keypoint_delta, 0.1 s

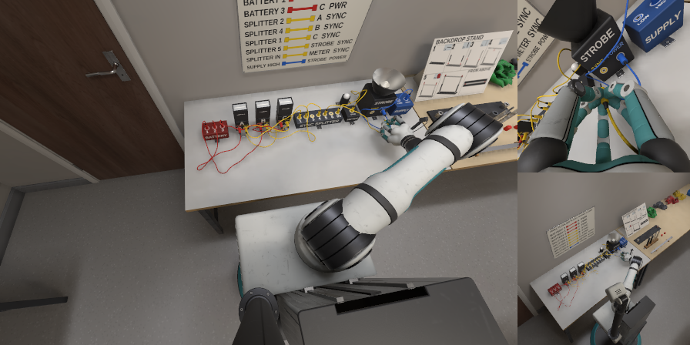R 607 806 659, -13 39 91, -2 92 -39, 6, tips 0 -11 142, 10 -4 141, 8 9 142, -7 8 142, -9 -3 142. Base. Camera 1659, 0 90 45, 100 0 0

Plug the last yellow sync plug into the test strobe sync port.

R494537539501481507502502501t500520485i471511474m481475473r520475473l529510474 B500500500
